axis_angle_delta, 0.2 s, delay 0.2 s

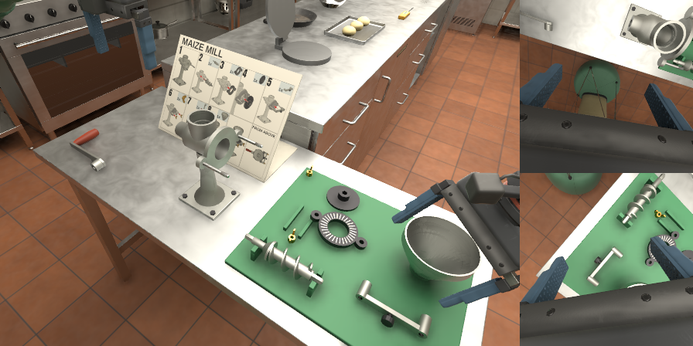R 593 -539 252, -18 43 -88, 66 72 22, 110. L 641 37 378, 0 0 -100, 0 -100 0, 110. Base. Camera 267 -444 620, 65 33 -69, 49 -87 4

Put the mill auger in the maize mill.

right position: 0.2 4.7 -4.0; rotation: 0.46 0.38 -0.80 17.6; gripper: 7.0
left position: 0.0 0.0 0.0
base: 0.0 0.0 0.0
